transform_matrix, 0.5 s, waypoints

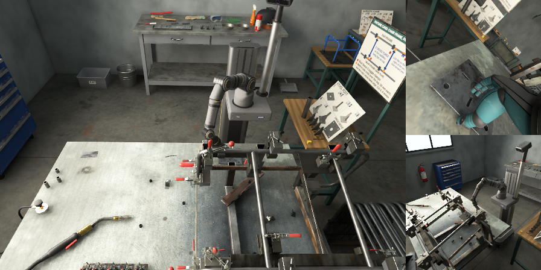R 379 -146 12, 0 0 -100, 5 100 0, 52, tips 13 7 105, 18 70 105, 4 72 105. Base. Camera 1550 -329 1198, -76 3 -66, 1 100 3
matrix: -0.999 0.052 0.000 0.379 0.052 0.999 0.002 -0.146 0.000 0.002 -1.000 0.012; gripper: 0.052; thumb: 0.013 0.007 0.105; index: 0.018 0.070 0.105; middle: 0.004 0.072 0.105
base: 0.000 0.000 0.000

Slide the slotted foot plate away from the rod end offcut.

matrix: -0.966 0.259 -0.003 0.348 0.259 0.966 -0.004 -0.176 0.002 -0.004 -1.000 0.010; gripper: 0.037; thumb: 0.015 0.035 0.099; index: 0.018 0.052 0.103; middle: 0.004 0.062 0.104
